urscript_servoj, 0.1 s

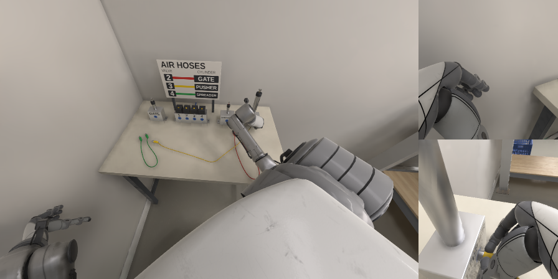R joints 3 26 13 96 -15 -98 132, 454 -664 839, 47 -28 -84, -70 -69 -16, 0, tips 18 39 122, 19 62 123, 7 48 68, -11 47 60. L joints -7 17 -12 135 -1 -78 71, 504 274 910, 37 -44 -82, -77 -64 0, 104, tips 9 10 133, 25 -112 135, 6 -113 135, -11 -113 131. Torso joints 776. Base. Head -38 51. Camera 111 -46 1470, 50 -39 -77, -62 -79 0
servoj([0.0515, 0.4514, 0.2344, 1.6794, -0.2592, -1.7131, 2.3021]) # right
rq_move(255) # right
set_thumb([0.018, 0.039, 0.122]) # right
set_index([0.019, 0.062, 0.123]) # right
set_middle([0.007, 0.048, 0.068]) # right
set_ring([-0.011, 0.047, 0.060]) # right
servoj([-0.1240, 0.3011, -0.2133, 2.3553, -0.0205, -1.3542, 1.2411]) # left
rq_move(0) # left
set_thumb([0.009, 0.010, 0.133]) # left
set_index([0.025, -0.112, 0.135]) # left
set_middle([0.006, -0.113, 0.135]) # left
set_ring([-0.011, -0.113, 0.131]) # left
set_torso([0.776])
set_base([0.000, 0.000, 0.0000])
set_head([-0.6647, 0.8829])

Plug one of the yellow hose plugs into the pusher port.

servoj([0.0626, 0.4575, 0.2350, 1.6602, -0.2565, -1.7028, 2.3045]) # right
set_thumb([0.021, 0.065, 0.110]) # right
set_index([0.024, 0.039, 0.109]) # right
servoj([-0.1219, 0.3001, -0.2151, 2.3535, -0.0226, -1.3556, 1.2414]) # left
set_middle([0.007, -0.113, 0.135]) # left
set_base([0.000, 0.000, 0.0003])
